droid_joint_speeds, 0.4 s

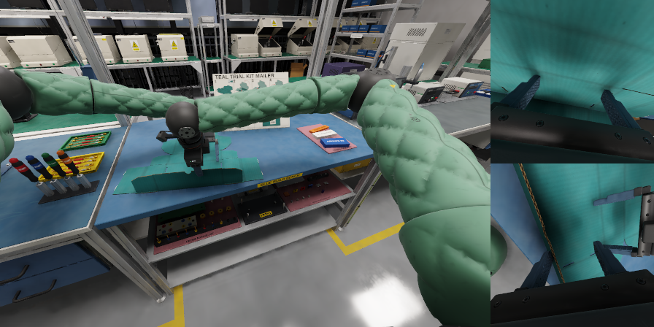R joints 100 23 -94 121 76 -88 8, 632 82 84, 36 0 -93, 93 1 36, 70. L joints 107 26 -120 88 136 -91 50, 739 83 18, -59 -1 -81, 1 -100 0, 104. Torso joints 465. Base. Head -8 38. Camera 146 -11 456, 78 -11 -62, -14 -99 0

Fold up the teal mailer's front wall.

[-0.06, 0.00, -0.07, -0.10, -0.19, 0.07, -0.08, 0.36, 0.00, 0.00, 0.00, 0.00, 0.00, 0.00, 0.00, 0.05, 0.000, 0.000, 0.000, 0.000, 0.00, 0.00]
